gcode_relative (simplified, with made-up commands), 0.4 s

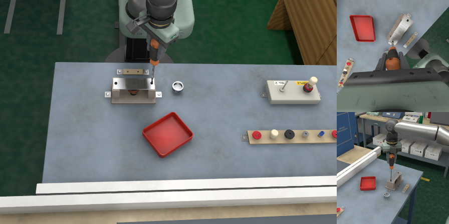R 554 -4 230, 0 0 -100, -77 -64 0, 33. Base. Camera 1269 -106 1067, -51 13 -85, 7 99 10

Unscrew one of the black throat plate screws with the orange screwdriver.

G91 G1 X0.1 Y-0.6 Z6.5 A0.3 B0.0 C-6.7 S0.1
